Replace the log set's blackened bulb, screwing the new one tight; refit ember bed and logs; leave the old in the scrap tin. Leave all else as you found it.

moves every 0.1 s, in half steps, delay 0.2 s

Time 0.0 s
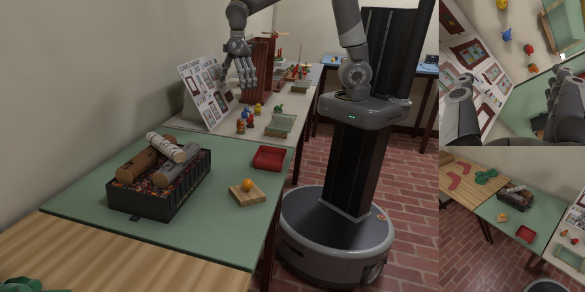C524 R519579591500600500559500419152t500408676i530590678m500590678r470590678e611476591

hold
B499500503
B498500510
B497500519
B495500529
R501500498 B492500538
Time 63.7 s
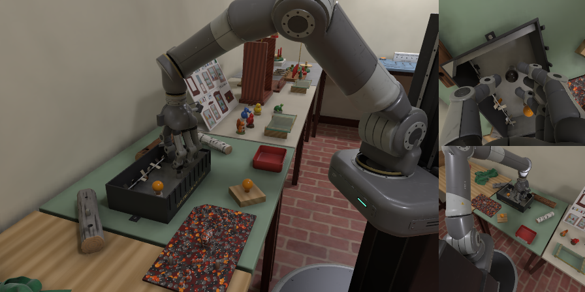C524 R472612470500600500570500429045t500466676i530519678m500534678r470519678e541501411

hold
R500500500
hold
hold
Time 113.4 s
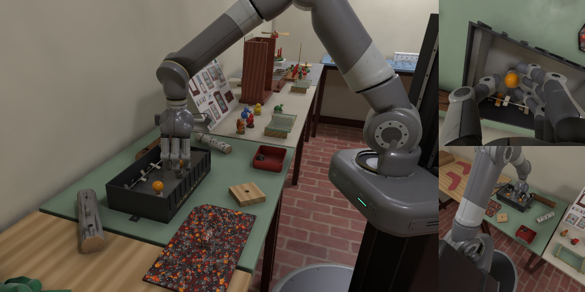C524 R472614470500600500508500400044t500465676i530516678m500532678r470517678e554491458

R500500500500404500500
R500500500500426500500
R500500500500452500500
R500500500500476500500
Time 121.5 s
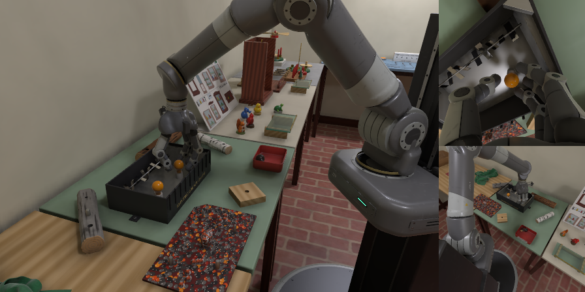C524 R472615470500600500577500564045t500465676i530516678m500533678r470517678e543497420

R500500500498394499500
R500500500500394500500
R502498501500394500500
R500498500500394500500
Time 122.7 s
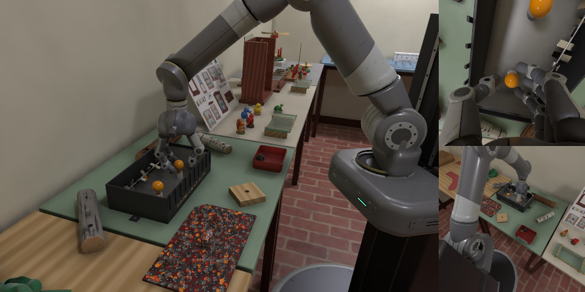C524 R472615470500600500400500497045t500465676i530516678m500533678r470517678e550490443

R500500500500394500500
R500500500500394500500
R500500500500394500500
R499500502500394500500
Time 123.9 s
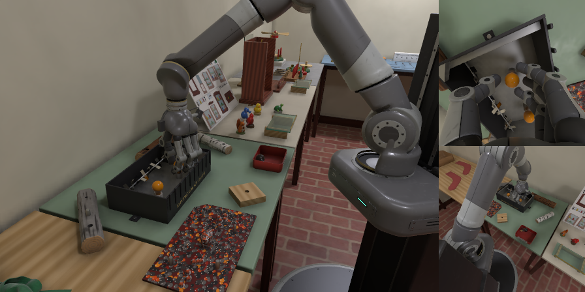C524 R472615470500600500577500436045t500465676i530516678m500533678r470517678e555492462

hold
hold
hold
Rt500514500m500493502
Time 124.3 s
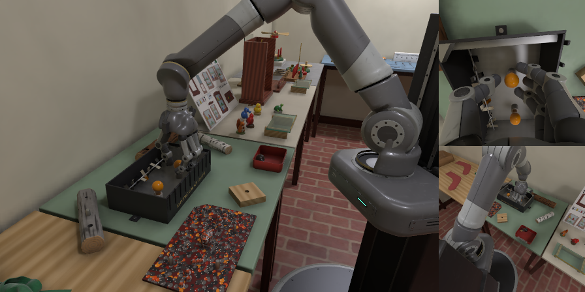C524 R472615469500600500589500455045t500465676i530516678m500533678r470517678e555492464

Rm500484496
Rm500484496
Rt500509500m500484495
Rt500513498m500484494
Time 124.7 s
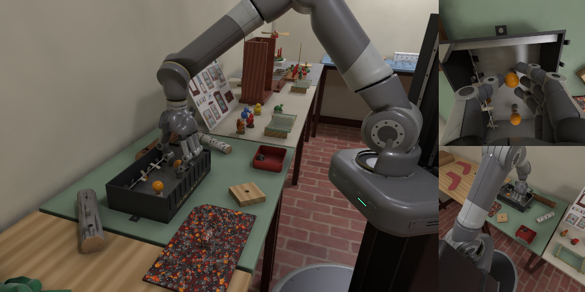C524 R472615470500600500589500454028t500474676i530516678m500525677r470517678e555492464

Rt500517497
Rt500521494
Rt500524492
Rt500525489
Rt500525488m500483494
hold
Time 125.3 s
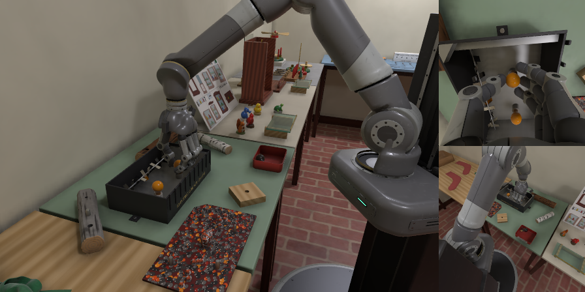C524 R472615470499600500589501454025t500477678i530516678m500526677r470517678e555492464

hold
R508500496501514498500
R508500496501534498500
R508500496498560499500
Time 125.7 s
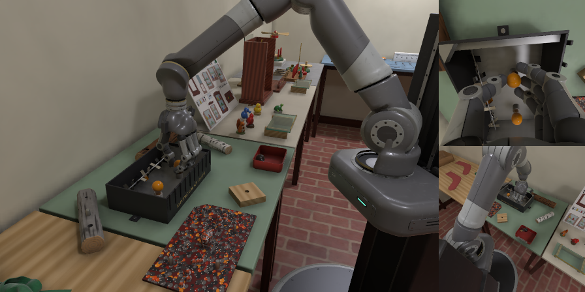C524 R471615470499600500589501454025t500479677i530516678m500527677r470517678e555492464

R506500496498584499500
R506500496500596500500
R507500494500602500500
R505500493500604500500
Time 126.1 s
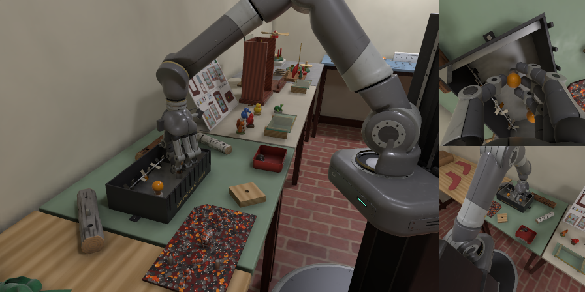C524 R472615470499600500562500421025t500479677i530516678m500527677r470517678e554492461

R503500492500604500500
R501500492500606500500
R501500492500606500500
R498500493500604500500
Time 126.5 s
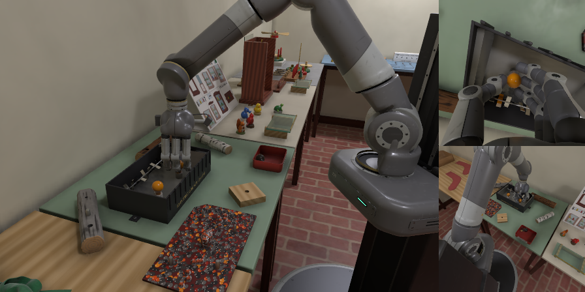C524 R472615471500600500488500401025t500479676i530516678m500528677r470517678e553491455

R496500492500602500500
R496500494500604500500
R495500496499604502500
R493500495501604503500
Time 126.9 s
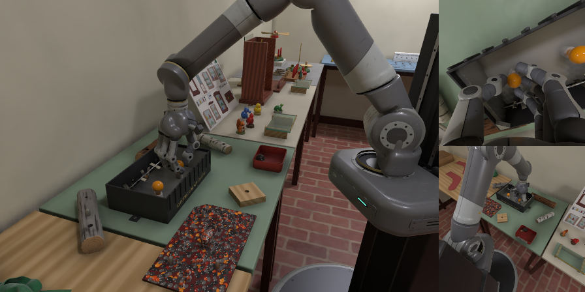C524 R473615470500600500421500439025t500479676i530516678m500528677r470517678e551490449

R492500497502604501500
R492500499500604500500
R493498502500604500500
R493498502502604501500
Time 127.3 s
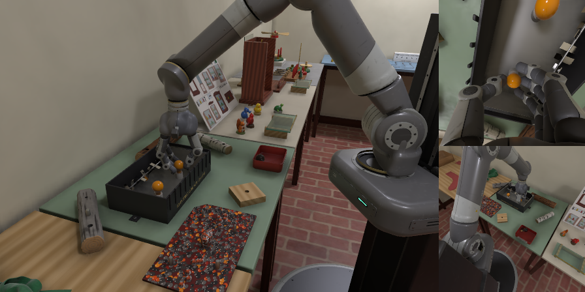C524 R473615469500600500401500514025t500479676i530516678m500528677r470517678e550490442

R494500504502604501500
R495500507501606503500
R495498507502606501500
R497498508500604500500
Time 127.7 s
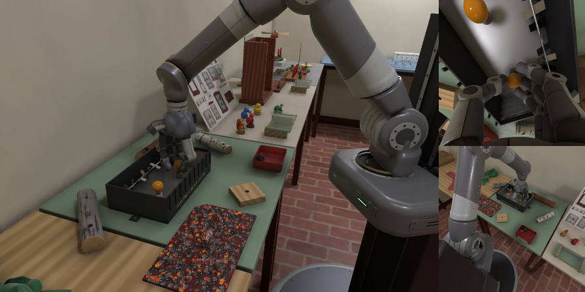C524 R473616469500600500440500580025t500479676i530516678m500528677r470517678e548492436

R499500508500604500500
R501498509502606501500
R501498509502604501500
R504498508500594500500
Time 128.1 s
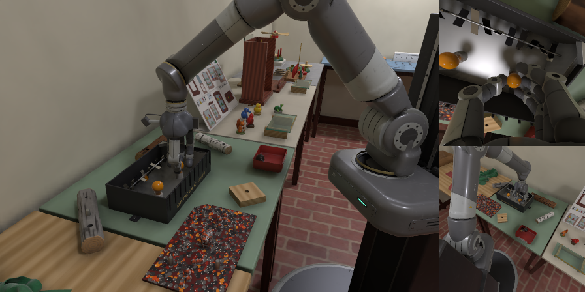C524 R472616468500600499516501599025t500479676i530516678m500528677r470517678e545494428

R505498508500582500500
R506498507500574500500
R508498507500570500500
R509498505501568498500
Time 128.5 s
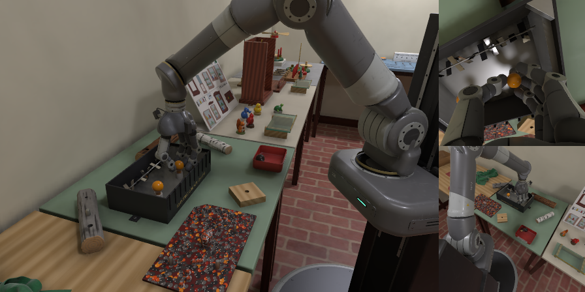C524 R471616469500600500576501565025t500479676i530516678m500528677r470517678e543497421

R509498505503568499500
R507498509502568501500
R507498511502568501500
R508498514501568498500
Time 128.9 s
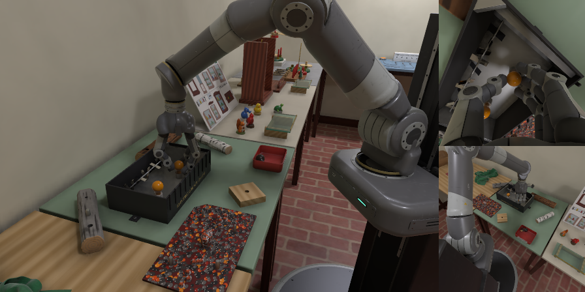C524 R471616468500600500598500519024t500479676i530516678m500527677r470517678e541500415

R509498516501568498500
R511498517503570499500t500499500
R513498517504570499500t500497501
R515498518503570499500t500497501i500498499
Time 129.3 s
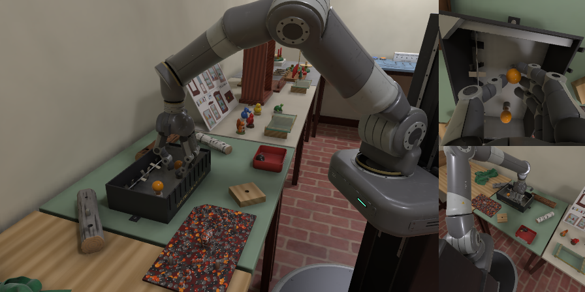C524 R471616467500600499596500471020t500481676i530517679m500524676r470517678e539504409

R510502514501566498500t500502499
R507504511501554498500t500509498
R505502508503540499500t500515496i500501500
R504502506503522499500e493518485
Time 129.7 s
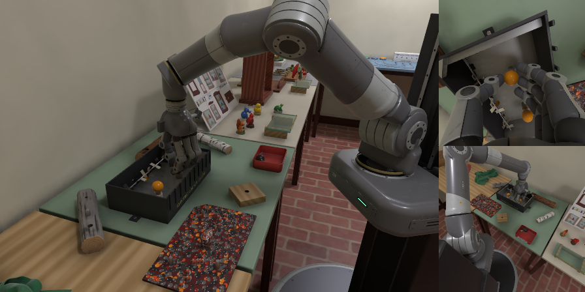C524 R472615469499600499569500428025t500473677i530516678m500521676r470517678e536509403

hold
hold
R505502504500502500500t500488499m500510500
R504502501t500485499m500509499
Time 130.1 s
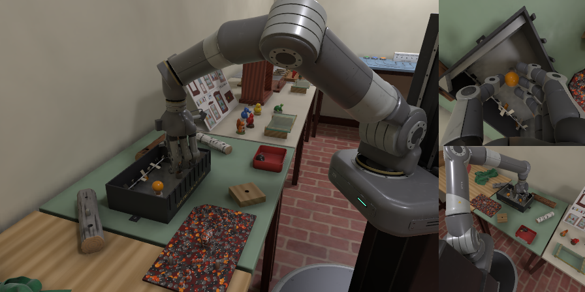C524 R472615469500600500555500417024t500474677i530517678m500522676r470517678e535512401

R503502503t500486498
Rt500488499m500508500
Rt500498500m500504502
R500500500t500503500m500501503
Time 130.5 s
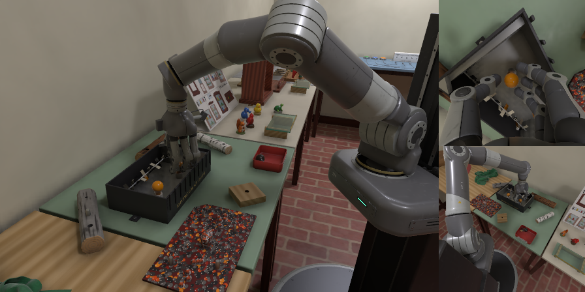C524 R472616470500600500554500416043t500463676i530517678m500530675r470517678e535512401

Rt500505500
Rt500505500
hold
hold
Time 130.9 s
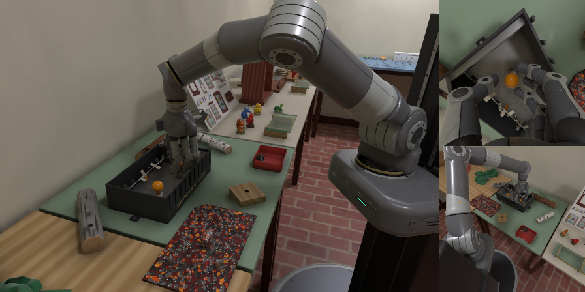C524 R472616470500600500554500416048t500462676i530517678m500533678r470517678e535512401

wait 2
R500500500500486500500
R500500500500470500500
R500500500500444500500
R501500498500422500500
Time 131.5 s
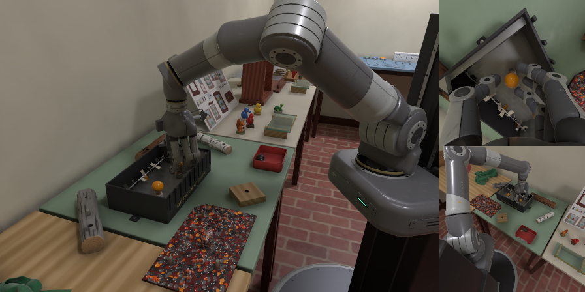C524 R472616470500600500558500419044t500465676i530517678m500533678r470517678e535512401

R500498500500410500500
R500498500501404498500
R500500500501406498500
R500500500500414500500
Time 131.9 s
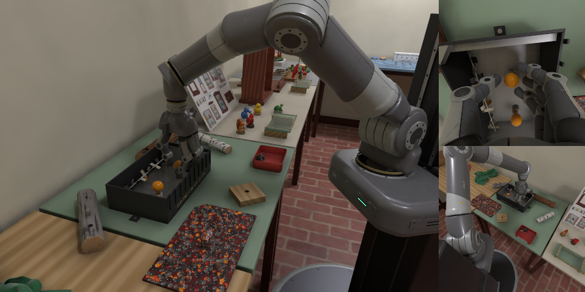C524 R472616469499600500592501461044t500465676i530517678m500533678r470517678e538506407

R500498500500436500500
R500498500500460500500
R500500500500482500500
hold
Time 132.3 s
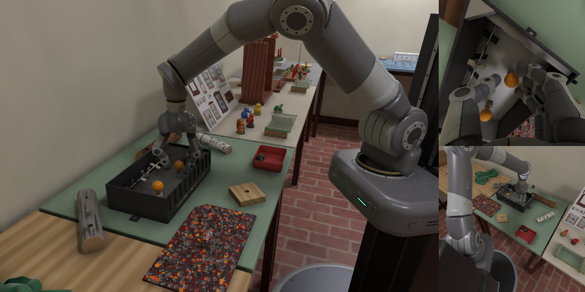C524 R472615470500600500597500523044t500465676i530517678m500533678r470517678e541500414

hold
Rt500511500m500491501
Rt500514500m500484496
Rm500484495
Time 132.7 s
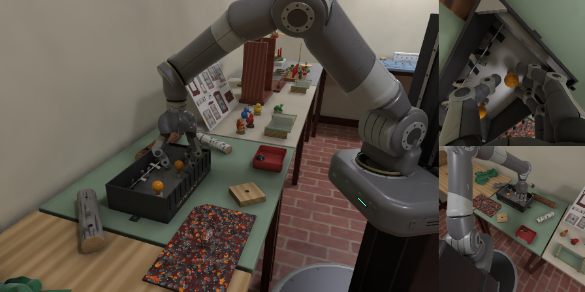C524 R472616470500600500595500531044t500465676i530517678m500532678r470517678e541499415

Rt500509500m500484495
Rt500513498m500484494
Rt500517496
Rt500522494m500485494
Rt500525491
Rt500526489
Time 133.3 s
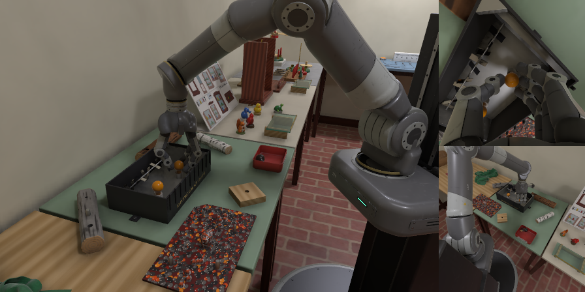C524 R472615469499600500595500530025t500475678i530517678m500523677r470517678e541499415

Rt500526488
hold
hold
R508500503498514499500
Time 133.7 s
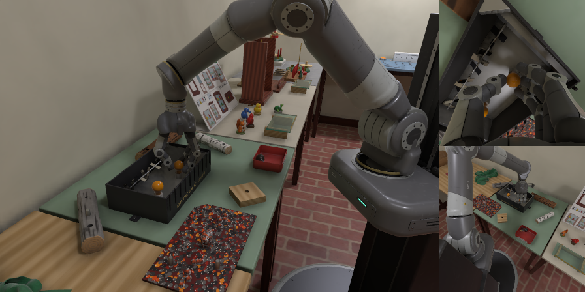C524 R471615469499600500595501531025t500478677i530517678m500526677r470517678e541500415

R508500503498532499500
R508500503501550498500
R508500503501562498500
R506500507500568500500
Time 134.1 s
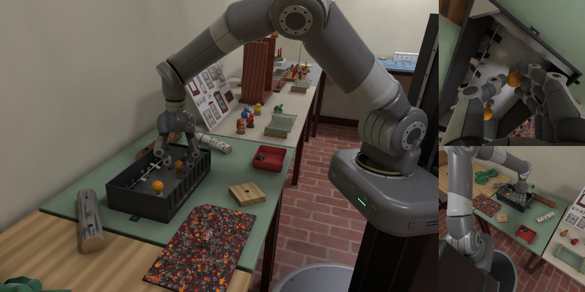C524 R471615469500600499599501515025t500478677i530517678m500527677r470517678e540500414

R507500509502570501500
R509500510503570499500
R512502509501572498500
R513504511501572498500
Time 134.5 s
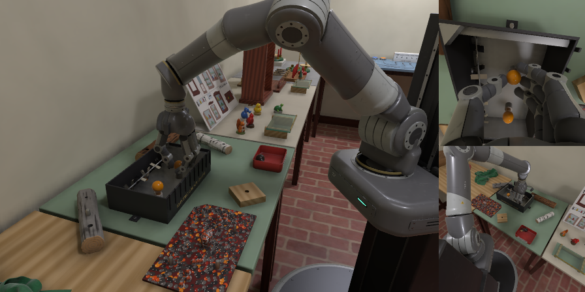C524 R471615468499600499594501466022t500480676i530517678m500525676r470517678e538505408

R514504514503568499500
R517504513503558499500t500498500i500499500
R519504511501544496500t500496501
R519504511501526496500t500495502i500498501e492520486
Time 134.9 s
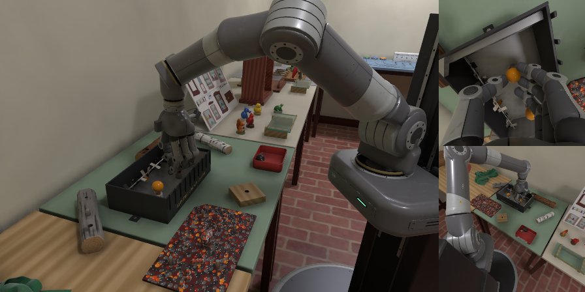C524 R470615468498600500567501426017t500481675i530517678m500522675r470517678e536510402

Rt500499501i500499500e495514492
Rt500505499
Rt500510498i500501500
Rt500492499i500501500m500509499
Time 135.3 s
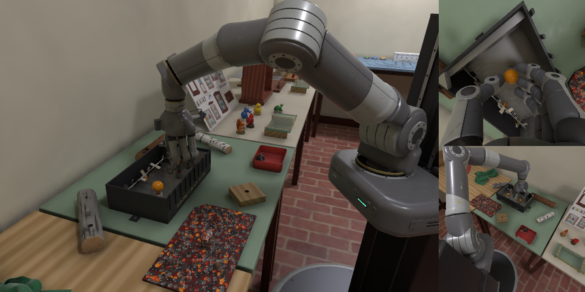C524 R471615468499600500555500416021t500474677i530516678m500519675r470517678e535514399

Rt500485499m500507498
Rt500486498m500507498
Rt500484499m500508498
Rt500496500m500511501
Rt500502500m500506503
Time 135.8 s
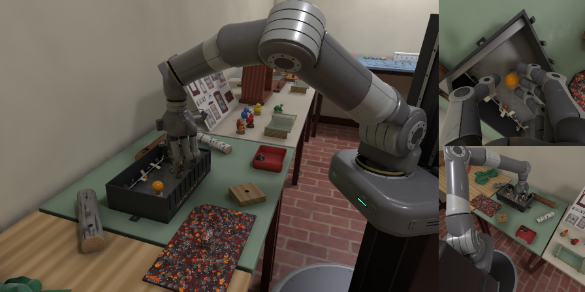C524 R472616470500600500554500416040t500462676i530516678m500526673r470517678e535514399

R500500500t500506500m500500503
Rt500506500m500497503
Rm500499503
hold
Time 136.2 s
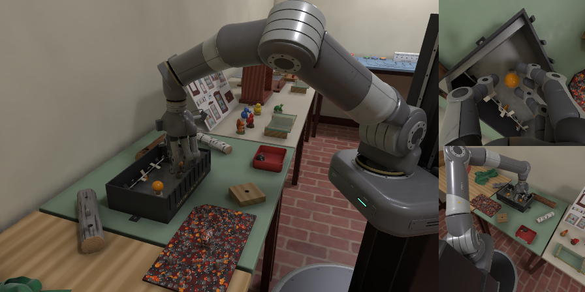C524 R472616470500600500554500416047t500462676i530516678m500532675r470517678e535514399

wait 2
R500488500
R500474500
R502448501
R501430496500496500500e517480494
